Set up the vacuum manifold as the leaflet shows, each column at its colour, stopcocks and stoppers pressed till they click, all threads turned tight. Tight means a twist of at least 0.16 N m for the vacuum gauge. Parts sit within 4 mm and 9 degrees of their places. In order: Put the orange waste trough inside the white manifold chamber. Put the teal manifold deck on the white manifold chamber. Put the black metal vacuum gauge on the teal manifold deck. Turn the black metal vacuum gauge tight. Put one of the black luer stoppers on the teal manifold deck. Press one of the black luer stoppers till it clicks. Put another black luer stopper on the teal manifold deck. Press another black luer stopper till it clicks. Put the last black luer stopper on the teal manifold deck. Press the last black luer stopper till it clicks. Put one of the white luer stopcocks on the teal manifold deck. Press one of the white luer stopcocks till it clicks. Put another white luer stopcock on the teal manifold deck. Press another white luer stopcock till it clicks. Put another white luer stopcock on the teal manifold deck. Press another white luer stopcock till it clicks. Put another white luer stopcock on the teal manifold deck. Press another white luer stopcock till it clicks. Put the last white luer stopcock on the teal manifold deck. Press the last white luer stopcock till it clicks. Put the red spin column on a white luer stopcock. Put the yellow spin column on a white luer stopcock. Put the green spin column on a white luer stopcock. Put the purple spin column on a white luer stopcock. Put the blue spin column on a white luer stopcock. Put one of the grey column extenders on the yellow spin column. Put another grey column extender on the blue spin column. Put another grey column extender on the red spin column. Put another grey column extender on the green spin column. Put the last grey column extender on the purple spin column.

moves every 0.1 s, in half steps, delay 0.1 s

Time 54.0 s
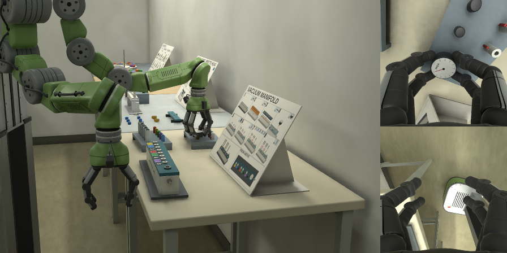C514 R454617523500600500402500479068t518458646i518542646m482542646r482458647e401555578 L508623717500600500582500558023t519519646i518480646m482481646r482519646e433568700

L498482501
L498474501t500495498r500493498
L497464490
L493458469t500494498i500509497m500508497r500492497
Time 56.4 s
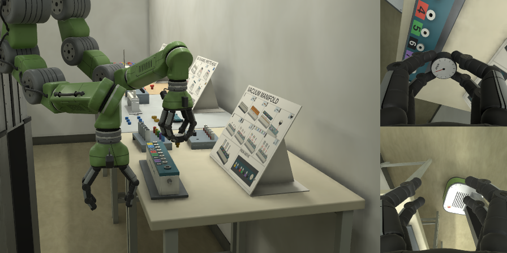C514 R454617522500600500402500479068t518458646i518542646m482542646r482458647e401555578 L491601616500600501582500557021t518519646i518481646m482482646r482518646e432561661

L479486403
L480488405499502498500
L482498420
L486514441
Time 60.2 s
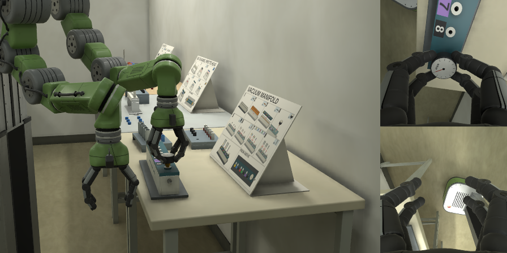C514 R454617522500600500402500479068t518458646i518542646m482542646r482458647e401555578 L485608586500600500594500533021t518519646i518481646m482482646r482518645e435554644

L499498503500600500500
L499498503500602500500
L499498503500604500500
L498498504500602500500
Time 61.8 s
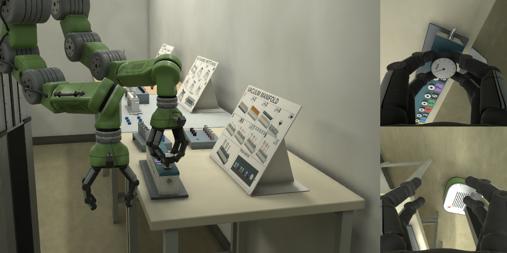C514 R454617522500600500402500479068t518458646i518542646m482542646r482458647e401555578 L486609586500600500411500454021t518519646i518481646m482482646r482518645e434548644

L498496504500532500500
hold
hold
L498498501t500495499i500508498m500507498r500492498
Lt500498499i500503499m500503499r500497499
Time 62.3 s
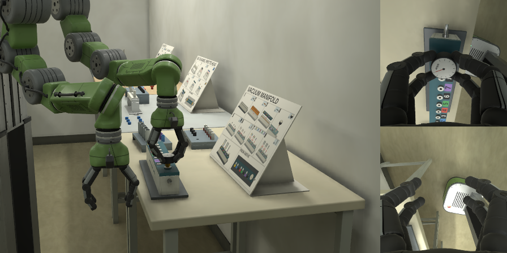C514 R454617522500600500402500479068t518458646i518542646m482542646r482458647e401555578 L486609586500600500404500473021t518519646i518481646m482482646r482518645e434547644

Lt500501500i500499500m500499500r500501500
Lt500501500i500499500m500499500r500501500
Lt500502500i500498500m500498500r500502500
Lt500502500i500498500m500498500r500502500
Lt500506500i500494500m500494500r500506500
Lt500506500i500493500m500493500r500507500
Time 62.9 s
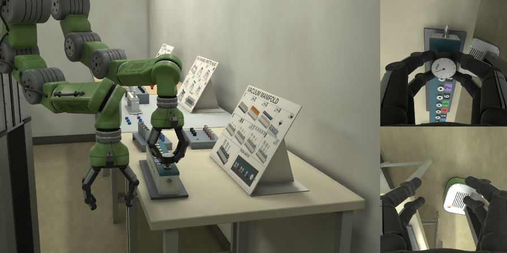C514 R454617522500600500402500479068t518458646i518542646m482542646r482458647e401555578 L486609586500600500404500473026t519521646i518479646m482479646r482521646e434547644

hold
hold
L498498504500496500500t500501501m500499501
L498498504500476500500r500500501
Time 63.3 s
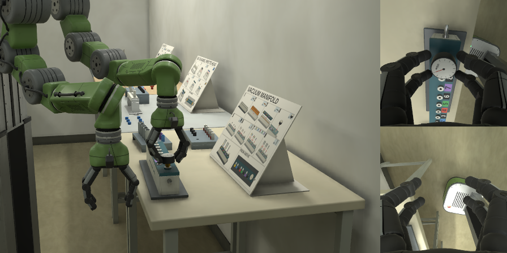C514 R454617522500600500402500479068t518458646i518542646m482542646r482458647e401555578 L486609586500600500404500473039t519527646i518472646m482473646r482528646e434547644

L498498504500448500500
L498498501500422500500
L498498501499406498500
L497498502499400498500
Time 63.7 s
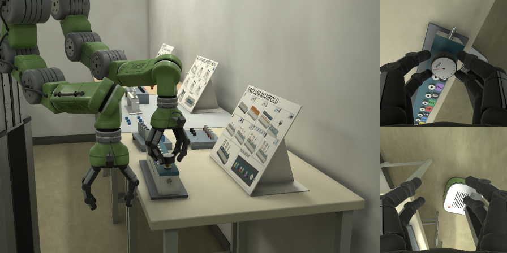C514 R454617522500600500402500479068t518458646i518542646m482542646r482458647e401555578 L486609586500600500419500442040t519528647i518472646m482472647r482528647e434548644

L498498504500398500500
L499496503500396500500
L498498501500396500500
L497500502500396500500
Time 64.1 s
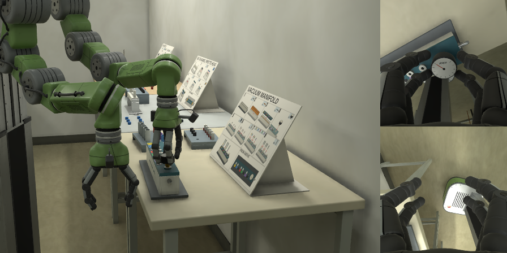C514 R454617522500600500402500479068t518458646i518542646m482542646r482458647e401555578 L486608586500600500481500402040t519528647i518472646m482472647r482528647e434550644

L498498504500396500500
L499498503500398500500
L498498501500398500500
L497498502500396500500
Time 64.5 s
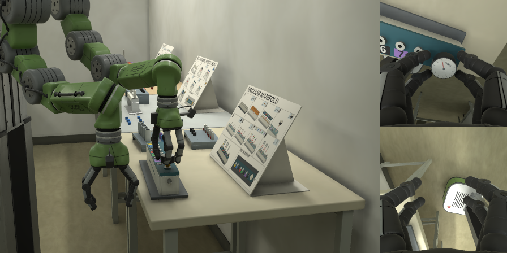C514 R454617522500600500402500479068t518458646i518542646m482542646r482458647e401555578 L486608586500600500555500417040t519528647i518472646m482472647r482528647e434551644

L497498502500396500500
L499498503500398500500
L499498503500398500500
L498498504500396500500
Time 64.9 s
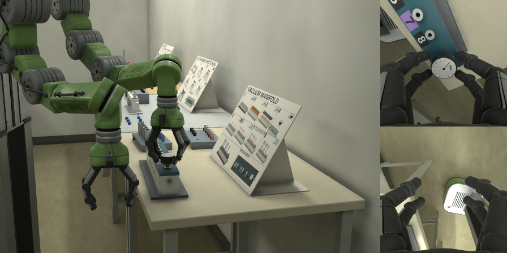C514 R454617522500600500402500479068t518458646i518542646m482542646r482458647e401555578 L486608586500600500598500479040t519528647i518472646m482472647r482528647e435553644

L497498502500396500500
L497500502500398500500
L498498501500398500500
L499498503500396500500
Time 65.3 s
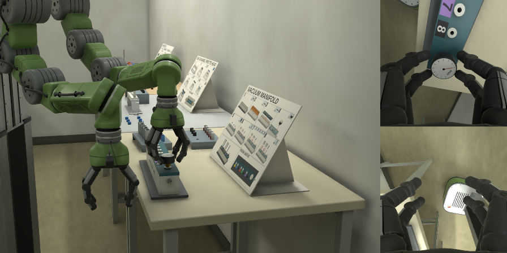C514 R454617522500600500402500479068t518458646i518542646m482542646r482458647e401555578 L485609586500600500585500553040t519528647i518472646m482472647r482528647e434554644

L499498503500396500500
L498498504500396500500
L497498502500396500500
L497498502500398500500
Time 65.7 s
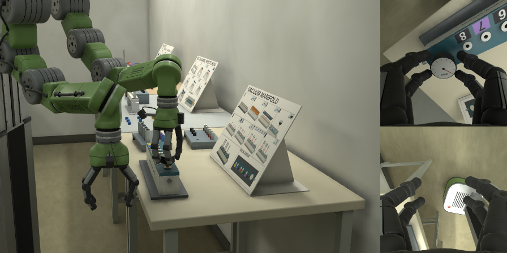C514 R454617522500600500402500479068t518458646i518542646m482542646r482458647e401555578 L486609586500600500524500597040t519528647i518472646m482472647r482528647e435554644

L499498503500398500500
L498498504500396500500
L499498503500400500500
L498498501500418500500
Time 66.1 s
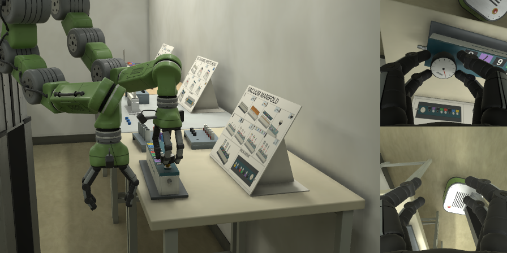C514 R454617522500600500402500479068t518458646i518542646m482542646r482458647e401555578 L486608586500600500449500586040t519528647i518472646m482472647r482528647e435555644

L498498501500440500500
L498498504499468498500
hold
hold
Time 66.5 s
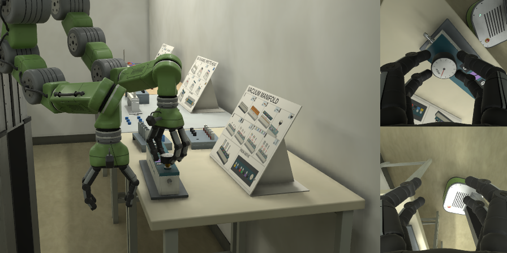C514 R454617522500600500402500479068t518458646i518542646m482542646r482458647e401555578 L486608586500600500416500555040t519528647i518472646m482472647r482528647e435555644

hold
Lt500496500i500502501m500503500r500496500
Lt500494500i500507501m500506500r500491500
Li500511501r500494500
Lt500494500i500505500m500506500r500494500
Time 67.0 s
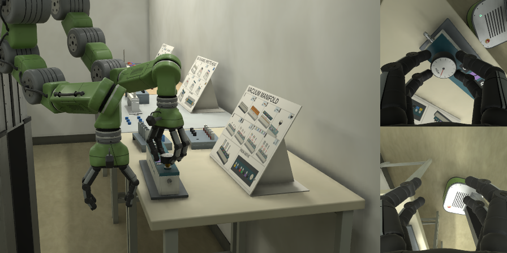C514 R454617522500600500402500479068t518458646i518542646m482542646r482458647e401555578 L486608586500600500416500555035t519525647i518474647m482475647r482525647e434555644

Lt500494500i500506500m500506500r500495500
Lt500497499i500504498m500504499r500495499
Lt500495497i500510496m500508497r500491496
Lt500495497i500511495m500509496r500490496
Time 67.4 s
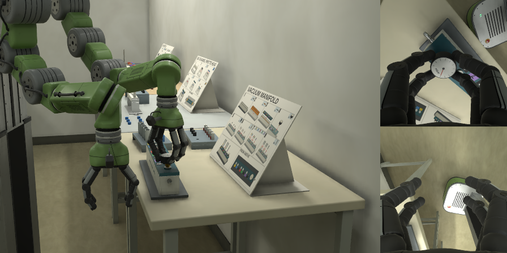C514 R454617522500600500402500479068t518458646i518542646m482542646r482458647e401555578 L486608586500600500416500555025t519520647i518480647m482480647r482520647e434555644

Li500511497m500508497r500492497
L497500502i500510497m500506498
L497502502500504500500
L497502502500526500500i500509497
L497502502500552500500t499494498i500511497m500507498r500491497
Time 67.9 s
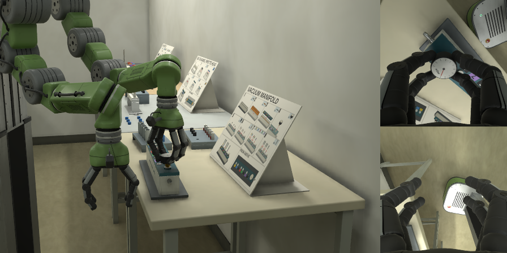C514 R454617522500600500402500479068t518458646i518542646m482542646r482458647e401555578 L486609586500600500417500556023t519520646i518481646m482482646r482519646e434555644

L497502502500576500500t499493498i500512496m500508497r500489496
L497502502501594502500t499492498i500514496m500510497r500488496
L497502502501602502500
L497502502500604500500
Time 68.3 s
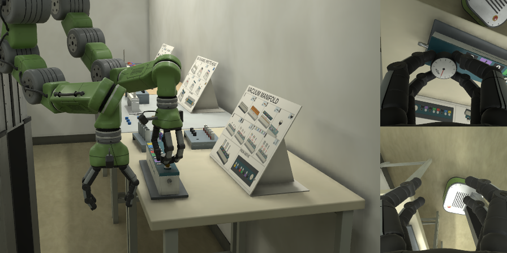C514 R454617522500600500402500479068t518458646i518542646m482542646r482458647e401555578 L486609586500600500456500590023t519519646i518481646m482482646r482518646e435555644

L498502504500604500500t500492497i500513495m500509497
L498502504500604500500
L498502504500604500500
L498500504500604500500
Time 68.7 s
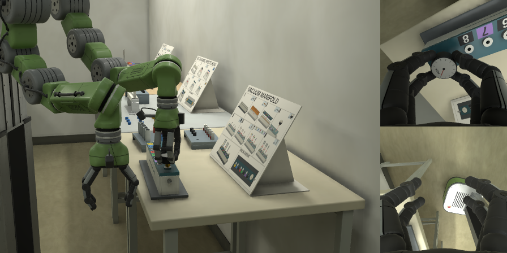C514 R454617522500600500402500479068t518458646i518542646m482542646r482458647e401555578 L486609586500600500531500595022t519519646i518481646m482482646r482518646e435554644

L498500504500604500500
L498500504500604500500
L498500504500604500500
L498500504500604500500
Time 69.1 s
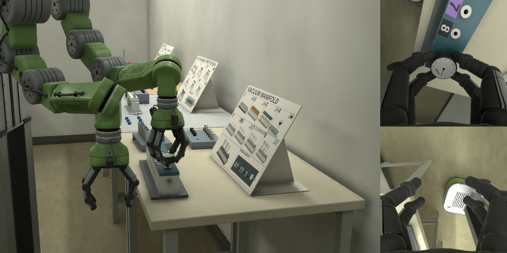C514 R454617522500600500402500479068t518458646i518542646m482542646r482458647e401555578 L486609586500600500588500547022t519519646i518481646m482482646r482518646e435553644

L498500504500604500500
L498500504500604500500
L498500504500604500500
L499500503500602500500
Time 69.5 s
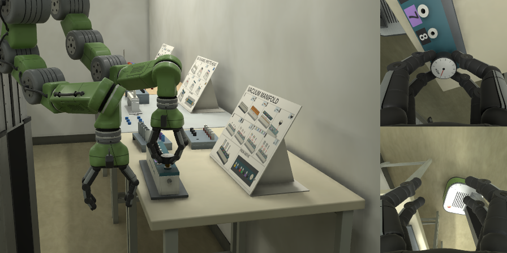C514 R454617522500600500402500479068t518458646i518542646m482542646r482458647e401555578 L485609586500600500596500472022t519519646i518481646m482482646r482518646e435552644

L499500503500602500500
L499500503498604501500
L499500503498604501500
L499500503499604498500
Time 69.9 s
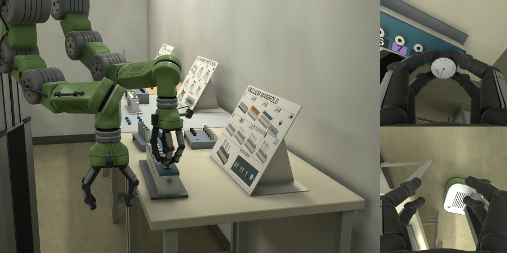C514 R454617522500600500402500479068t518458646i518542646m482542646r482458647e401555578 L485609586500600501549501413022t519519646i518481646m482482646r482518646e435550644

L499500503499604498500
L499500503500602500500
L499500503500602500500
L499500503498604501500e498498501
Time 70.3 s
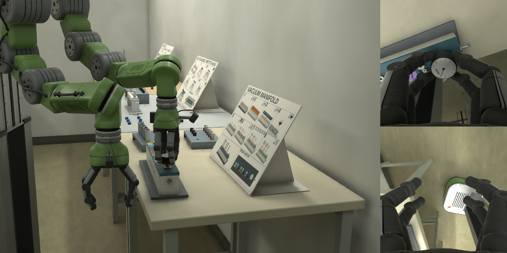C514 R454617522500600500402500479068t518458646i518542646m482542646r482458647e401555578 L485609586500600501475501403022t519519646i518481646m482482646r482518646e434549644

Re500494500 L499500503498604501500e503504501
L498498501500600500500
L498498501500582500500
L498500501500560500500
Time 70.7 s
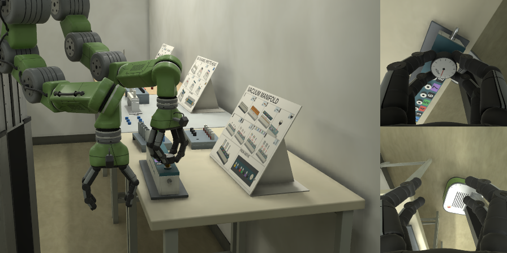C514 R454617522500600500402500479068t518458646i518542646m482542646r482458647e401554578 L485609586500600500415500447022t519519646i518481646m482482646r482518646e434549644

L498498501499532498500t499494498i500511497m500507498r500491497
Lt499495498i500509497m500505498r500492497
Lr500493498
hold
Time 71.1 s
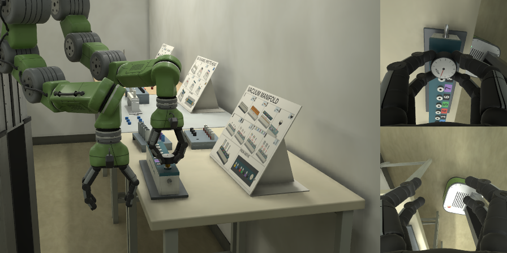C514 R454617522500600500402500479068t518458646i518542646m482542646r482458647e401554578 L485609586501600500404501473023t519519646i518481646m482482646r482518646e434548644

Lt500496499i500507498m500504499r500495498
Lt500499500i500503500m500501500r500498500
Lt500501500i500499500m500499500r500501500
Lt500501500i500499500m500499500r500501500
Lt500502500i500498500m500498500r500502500
Lt500502500i500498500m500498500r500502500
Lt500506500i500493500m500493500r500507500
Lm500493500r500508500
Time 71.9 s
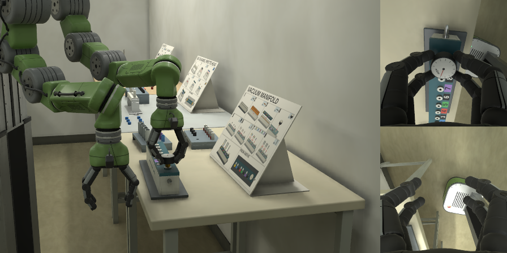C514 R454617522500600500402500479068t518458646i518542646m482542646r482458647e401554578 L485609586501600500404501473029t519523646i518478647m482479646r482521646e434548644

Li500495500r500506500
hold
L498500504500496500500
L498500504500476500500t500501500
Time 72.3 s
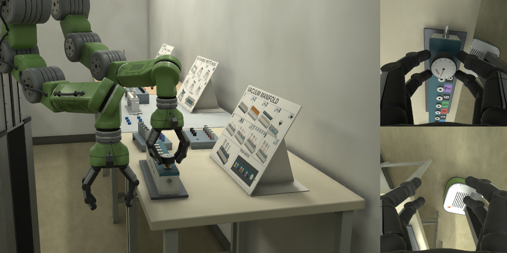C514 R454617522500600500402500479068t518458646i518542646m482542646r482458647e401554578 L485609586501600500404501472039t519527646i518472647m482472646r482528646e434548644

L499498503500448500500
L498498501500422500500
L498498501500406500500
L497498502500400500500
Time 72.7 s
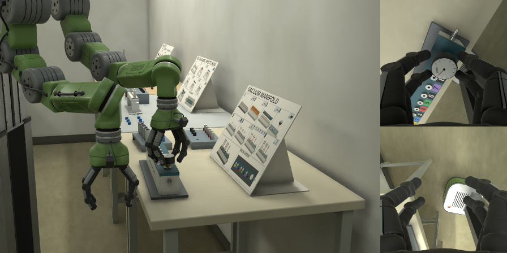C514 R454617522500600500402500479068t518458646i518542646m482542646r482458647e401554578 L486609586500600500425501434040t519528646i518472647m482472646r482528646e434549644

L498496504500396500500
L498498504500396500500
L498498501500396500500
L498498501499398498500
